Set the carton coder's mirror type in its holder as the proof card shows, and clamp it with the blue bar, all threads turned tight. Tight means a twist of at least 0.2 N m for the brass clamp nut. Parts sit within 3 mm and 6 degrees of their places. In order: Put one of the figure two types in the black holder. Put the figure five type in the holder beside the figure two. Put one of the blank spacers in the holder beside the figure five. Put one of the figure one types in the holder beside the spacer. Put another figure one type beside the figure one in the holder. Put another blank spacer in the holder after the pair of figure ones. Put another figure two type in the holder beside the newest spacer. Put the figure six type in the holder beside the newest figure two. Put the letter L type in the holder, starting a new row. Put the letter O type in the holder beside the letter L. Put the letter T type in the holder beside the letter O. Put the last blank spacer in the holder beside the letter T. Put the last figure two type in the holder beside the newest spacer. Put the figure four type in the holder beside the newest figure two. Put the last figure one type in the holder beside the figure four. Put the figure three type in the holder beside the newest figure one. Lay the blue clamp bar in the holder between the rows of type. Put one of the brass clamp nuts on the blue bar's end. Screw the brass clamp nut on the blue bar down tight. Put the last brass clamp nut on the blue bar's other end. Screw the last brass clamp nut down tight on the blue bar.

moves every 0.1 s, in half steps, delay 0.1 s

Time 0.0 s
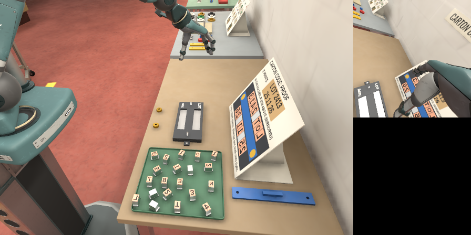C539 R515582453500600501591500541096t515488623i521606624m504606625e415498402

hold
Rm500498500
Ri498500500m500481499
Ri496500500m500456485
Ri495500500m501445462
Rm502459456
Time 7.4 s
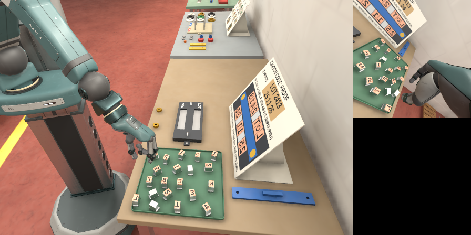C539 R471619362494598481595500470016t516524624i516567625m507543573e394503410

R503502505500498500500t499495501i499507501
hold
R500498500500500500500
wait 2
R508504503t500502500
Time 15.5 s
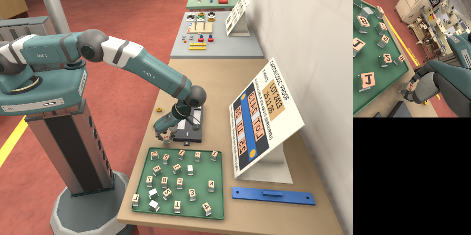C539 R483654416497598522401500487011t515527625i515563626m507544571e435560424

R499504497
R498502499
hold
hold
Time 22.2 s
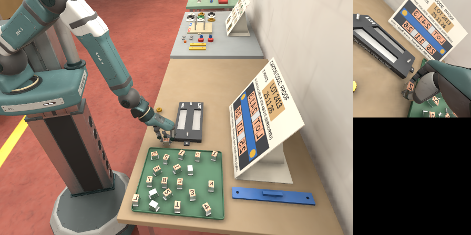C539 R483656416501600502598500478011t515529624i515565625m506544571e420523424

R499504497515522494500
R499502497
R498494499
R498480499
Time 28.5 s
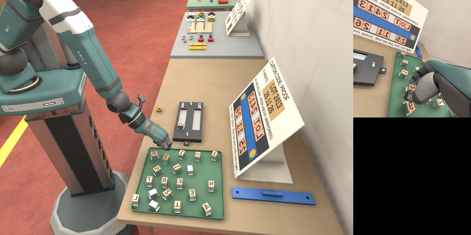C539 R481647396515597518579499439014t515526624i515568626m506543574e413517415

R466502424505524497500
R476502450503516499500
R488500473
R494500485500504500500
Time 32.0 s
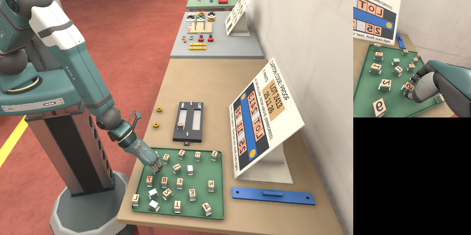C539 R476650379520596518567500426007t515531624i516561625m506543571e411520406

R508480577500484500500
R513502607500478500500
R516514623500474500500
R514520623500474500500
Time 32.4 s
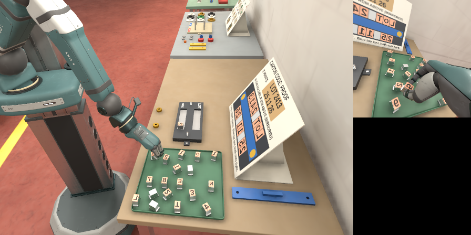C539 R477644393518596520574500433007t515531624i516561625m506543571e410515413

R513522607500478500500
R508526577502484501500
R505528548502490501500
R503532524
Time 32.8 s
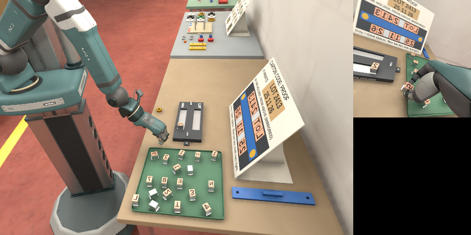C539 R480649413514596522584500445007t515531624i516561625m506543571e415517422

R501532511
R501524503
R502512501501500498500
hold
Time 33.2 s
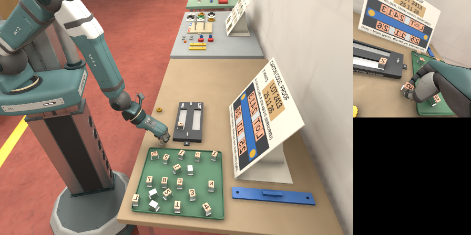C539 R480655416514596523585500447007t515531624i516561625m506543571e419522423

hold
hold
R500500500497496501500
R500502500492490504500
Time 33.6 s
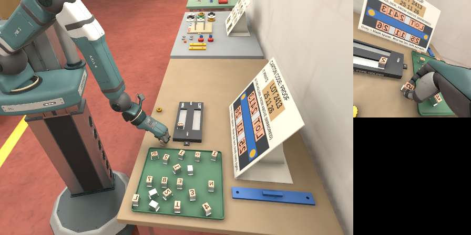C539 R480656416514596523585500447007t515531624i516561625m506543571e419522423

R501502503487482506500
R501500503482476509500
R503500503478466510500
R503502505473460510500
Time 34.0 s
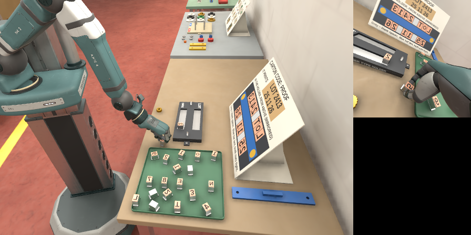C539 R480656416507599514592500460007t516531624i516561625m506543571e419522423

R502502507470456509500
R500502506470456507500
R500502506469456505500
R500502506468456502500
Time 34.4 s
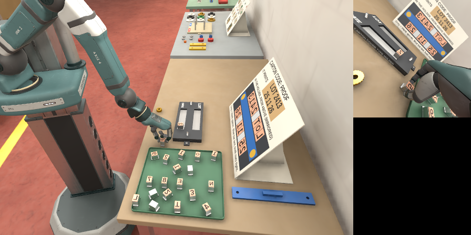C539 R480656417500600494599500490007t516531624i516561625m506543571e419522425

R497502508466456499500
R497502508468456496500
R496504507466458493500
R496504507465460491500
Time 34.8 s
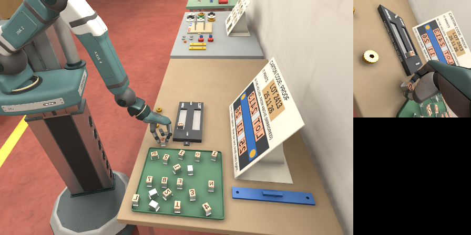C539 R480656417507595471598500522007t516531624i516561625m506543571e420522427

R494506504464462488500
R494506504465464484500
R494506504464466482500
R494508506463468479500
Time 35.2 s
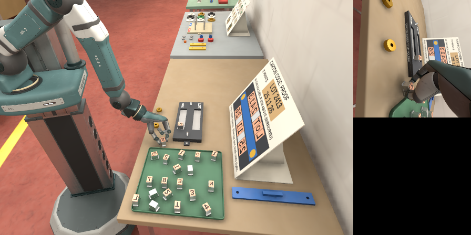C539 R480657417526584452588500547007t515531624i516561625m506543571e422524428

R492508504462472475500
R493508502465476474500
R496506501478486482500
R497504501492494493500
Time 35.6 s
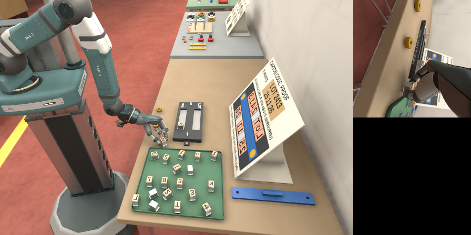C539 R479658418549564440577500563007t515531624i516561625m506543571e426532429

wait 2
Rt501502500i500499500m500500499
Rt500501500
Rt500499500i500501500m500500501
Rt500497500i500503500m500500501
R500500500500500500500t500495500i500505500
Rt500495500i499506500m500500501
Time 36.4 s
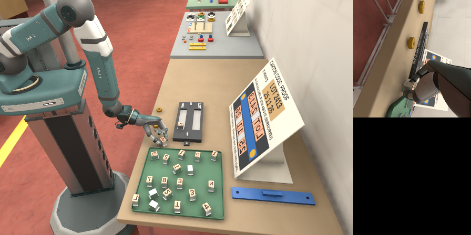C539 R479658418550562440577500564009t515530624i516563626m506544572e427534429

Rm500500502
hold
R500496500
R500486500m500500501
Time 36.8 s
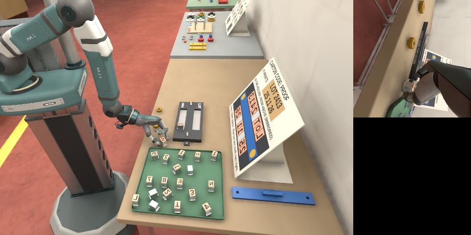C539 R479658418550562440577500564016t515525624i515568626m506544573e427534429

R501474498503502499500t500498500i500502500
R501468498517510499500
R501470496532522500500
R501480496545530498500
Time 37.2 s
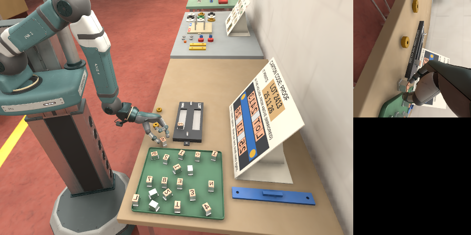C539 R480654418549565441579497562018t515524624i515570626m506544574e425529429

R504490495551536498500
R504494495556538497500
R502494494554538497500
R500496494554538495500
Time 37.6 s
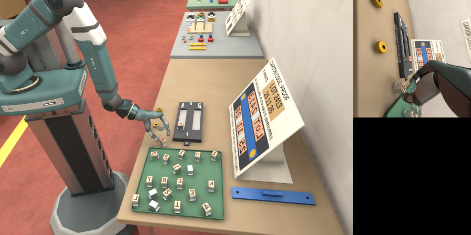C539 R480651417537582457590478537019t515523624i515570626m506544574e422525428

R501498492554540495500
R501498492554540495500
R501498492552540494500
R498500493552540494500
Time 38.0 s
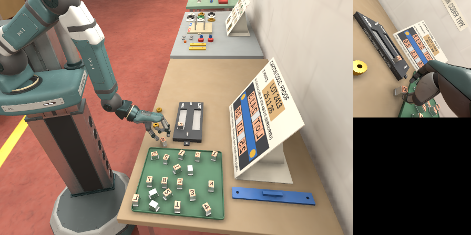C539 R480651417532593482595468499019t515523624i515570626m506544574e421524425

R498500493552540494500
R499500491552540494500
R498502493552540494500
R496502492552542494500
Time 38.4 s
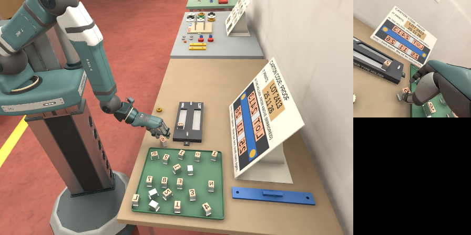C539 R480651417534594509587472461019t515523624i515570626m506544574e421524423

R496502492551542492500
R496502492551542492500
R496506494547538492500
R497516497534528494500
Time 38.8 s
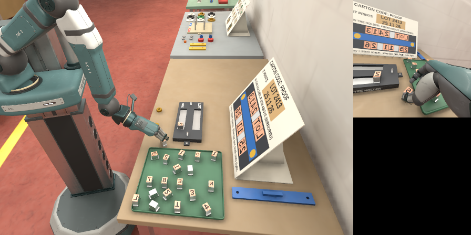C539 R480651416545584531570488429019t515523624i515570626m506544574e421525421

R499526497520516498500
R499524497
R498516499t501505500i500494500
hold
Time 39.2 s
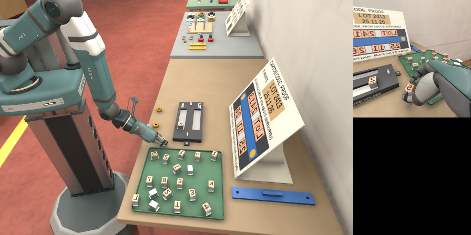C539 R479655416551577538559500419019t515523624i515570626m506544574e423529420

R500502500i500494500
Rt500504500i500494500
Rt500499500i500498499
Rt500502500i500497499m500500499
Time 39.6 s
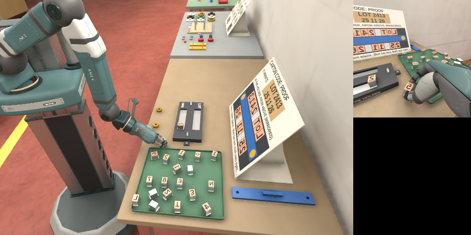C539 R479656416551577538559500419011t515528624i515564626m506544574e424530420

Rm500500498
Rt500504499i500497499m500500497
Rm500500497
hold
hold
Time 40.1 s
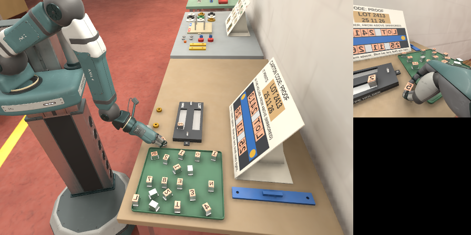C539 R479656416551577538559500419011t515527624i515563625m506544572e424530420

R500500500497498501500
R502500501494494506500
R502500501489490513500
R504500501486484518500
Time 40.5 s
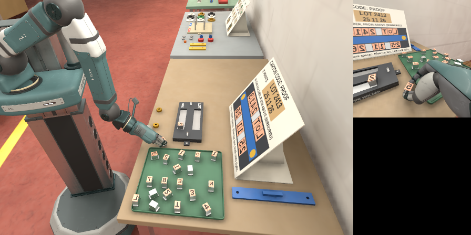C539 R480656416549579537561500421011t515528624i515563625m507544571e424530420

R504498501480478523500
R506498502477472524500
R508498503473468523500
R505500504473464523500
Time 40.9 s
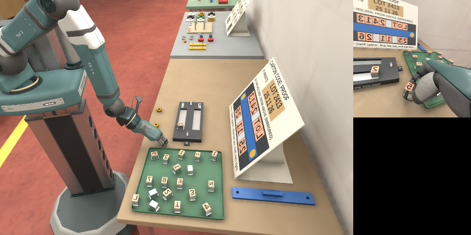C539 R480656416532589532572500431011t516528624i515563625m507544571e421525421

R505500504472462520500
R505500504473462518500
R505500504474462515500
R503500505473460512500
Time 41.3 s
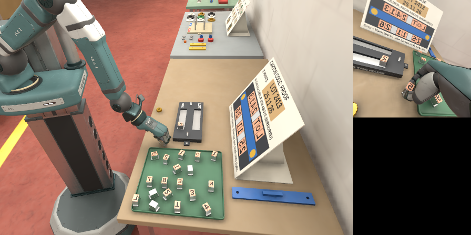C539 R480657416511598519588500452011t516527624i515563625m507544571e420523423

R503500505472460510500
R503502505474462508500
R503502505484476505500
hold
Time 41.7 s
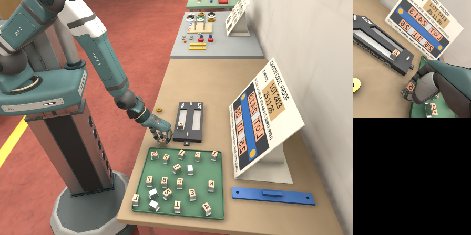C539 R480657416500600502598500479011t516527624i515563625m507544571e420522424

R500492500
R498480499
R500460500
R501446503
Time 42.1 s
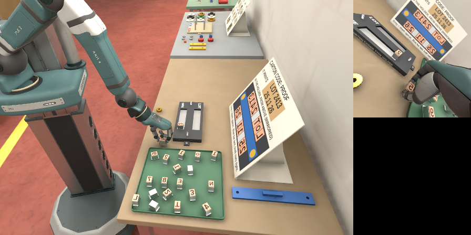C539 R480655417499600499598500483011t515527624i515563625m507544571e419521425

R510444516500496500500
R523452533500494500500
R545470561503488499500
R562488586504486499500
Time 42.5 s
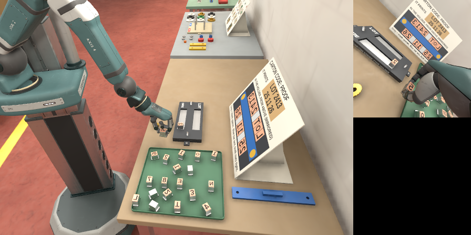C539 R482645420500600499599500485011t515527624i515563625m507544571e413514427

R567498596504484499500
R563500590504486499500
R546512566503490499500
R527524540503494499500
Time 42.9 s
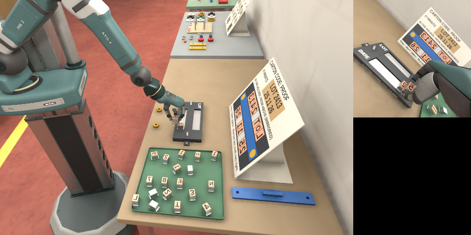C539 R495643437500600501600500495011t515527624i515563625m507544571e417517436

R513532517
R503532503
R499524497
R499512497
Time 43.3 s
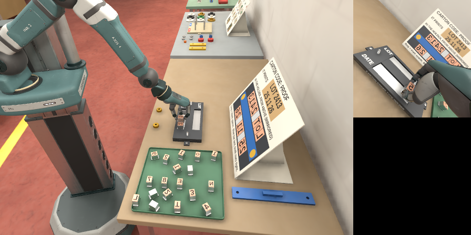C539 R499649442500600502600500498011t515527624i515563625m507544571e422523438

hold
R500500500500500500500
hold
hold
R499504497
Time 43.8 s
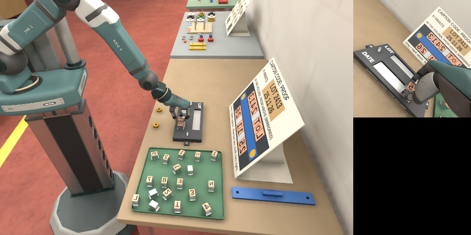C539 R499651442500600502600500497011t515527624i515563625m507544571e422524438

R499508496498498499500
R499512496
R499512497
R497510497
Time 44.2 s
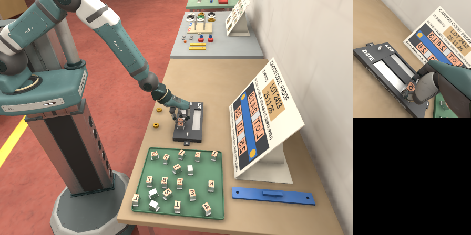C539 R499652441500600501600500498011t515527624i515563625m507544571e423525437

R497508497
hold
hold
hold
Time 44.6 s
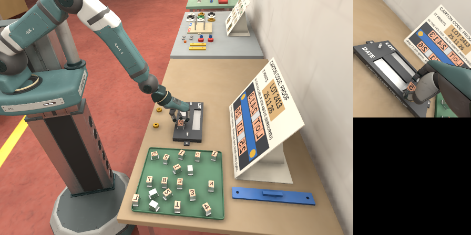C539 R499654441501600501600499498011t515528624i515564625m507544571e424526437

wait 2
Rt500501500i500498500
Rt500499500i500499500
Rt500498500i500502500
Rt500496500i500504500
hold
Rt500499500
R500500500t500499500i500502500m500500502
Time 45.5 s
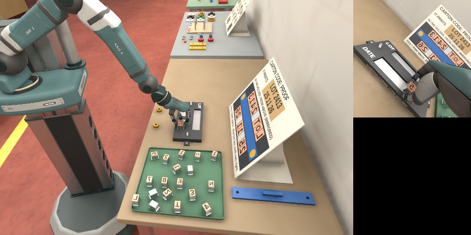C539 R499654441500600501600500498016t515525624i515568626m507544571e424526437

hold
R499494502m500500502
R500482506m500500502
R497470501t500499500i500501500
R493462483500502500500
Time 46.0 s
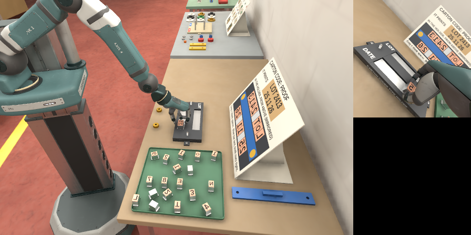C539 R499652441500600501600500498018t515524624i515570626m507544573e423525438

R485468449498508499500
R476484412498514499500
R470496387497518501500
R469502376496520501500
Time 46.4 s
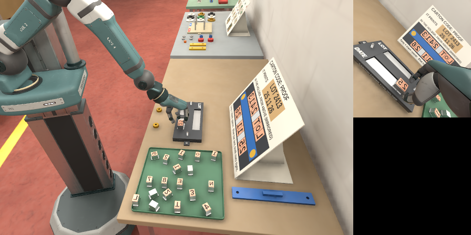C539 R496647432501600500600499493019t515523624i515571626m507544574e419520433

R468502374496520501500
R466502373496520501500
R467502371495522503500
R465502369497522503500
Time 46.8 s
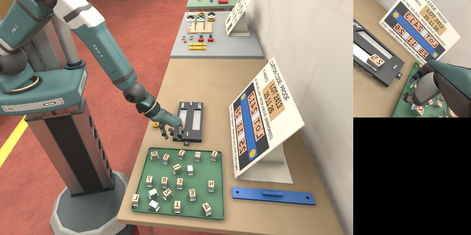C539 R490647407500600498598499479019t515523624i515571626m507544574e417519422

R465502370496522501500
R467502371496520501500
R467502371495520503500
R467500371497520503500
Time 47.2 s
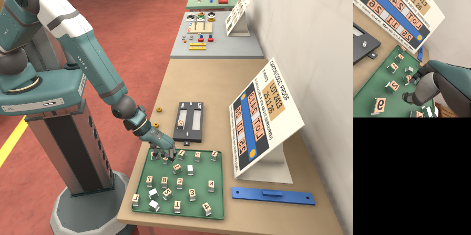C539 R483647381499600496593499464019t515523624i515571626m507544574e413520409

R467500375496518501500
R469500384496516501500
R473502409497512501500
R482500439497508501500
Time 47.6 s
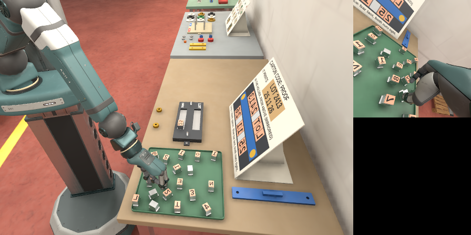C539 R477648357497600494588500452019t515523624i515571626m507544574e410523398

R488500467
R494500481500502500500
R497500491500502500500
hold
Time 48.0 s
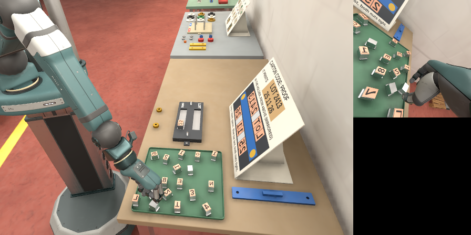C539 R474648348496600493586500449019t515523624i515571626m507544574e408524395

hold
hold
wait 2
R506510496
R511520493
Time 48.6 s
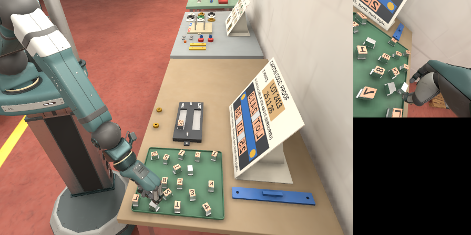C539 R474648347496600493586500448019t515523624i515571626m507544574e408524394

R511528493
R506530496
R501524498
R500514500
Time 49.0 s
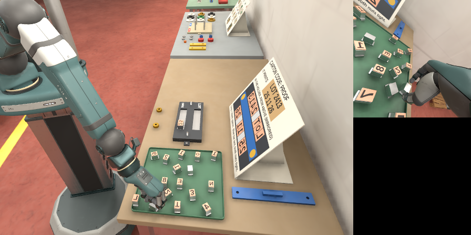C539 R476654346496600493586500448019t515523624i515571626m507544574e410529393

R500506500
hold
hold
Rt500504501i500494500
hold
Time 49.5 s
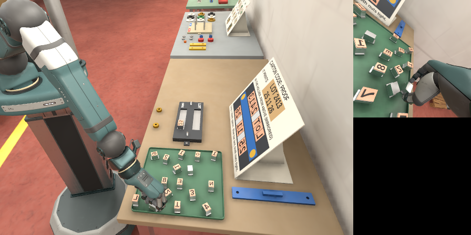C539 R476655346496600493586500448019t515523624i515571626m507544574e411530392

Rt500505500i500494500
Rt500506500i500494500
Rt500506500i500494500
Rt500502499i500497499
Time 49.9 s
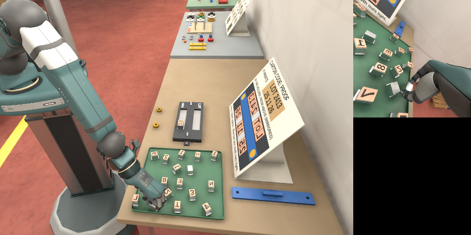C539 R476655346496600493586500448012t515528625i515564626m507544574e411530392

Rt501503499i501497499m500500498
hold
Rm500500497
Rt500503499i500497499
hold
